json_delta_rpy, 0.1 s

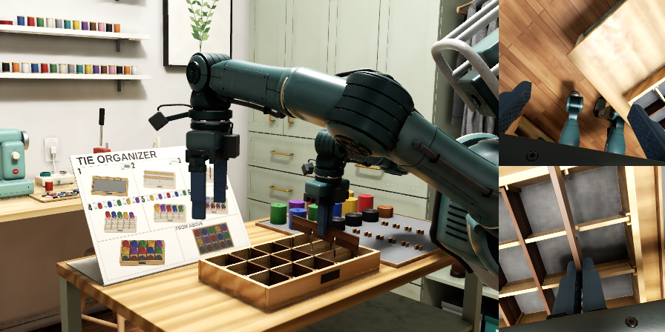R 379 -256 89, 5 -4 -100, -58 -81 0, 4. L 533 183 242, 0 0 -100, 0 -100 0, 110. Base. Camera 289 1025 443, 21 -97 -16, -98 -21 2

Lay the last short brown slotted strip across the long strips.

{"right": {"position": {"x": 0.5, "y": 0.2, "z": -0.6}, "rotation": {"roll": -0.3, "pitch": 0.0, "yaw": -0.3}, "grip": 0.00}}
